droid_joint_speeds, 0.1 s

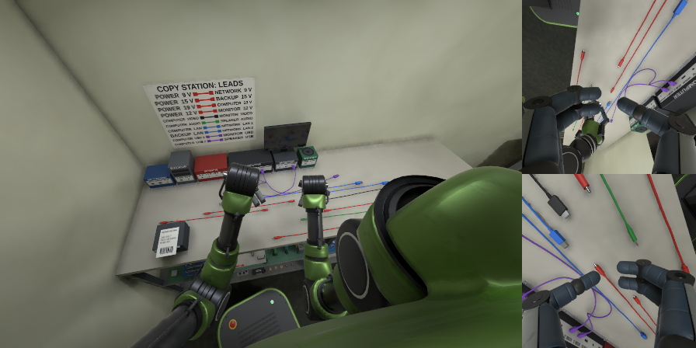R joints 24 -7 128 -12 -80 -162, 418 -396 946, 5 0 -100, -72 70 -3, 21, tips 0 -20 130, 12 18 130, -12 19 131. L joints -48 24 118 -21 -102 -135, 438 -164 1105, 1 -30 -96, 100 4 0, 20, tips 0 19 129, 12 -18 130, -12 -18 130. Torso joints 660. Base. Head -24 50. Camera 103 -34 1661, 59 -26 -77, -41 -91 0

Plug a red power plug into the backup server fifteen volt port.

[-0.08, -0.01, 0.03, -0.07, -0.02, 0.05, 0.83, 0.000, 0.000, 0.000, 0.000, 0.000, 0.000, 0.000, 0.000, 0.000, 0.05, -0.03, 0.06, 0.05, -0.01, -0.02, 0.84, 0.000, 0.000, 0.000, 0.000, 0.000, 0.000, 0.000, 0.000, 0.000, 0.000, 0.021, 0.124, 0.00, 0.00, 0.00]
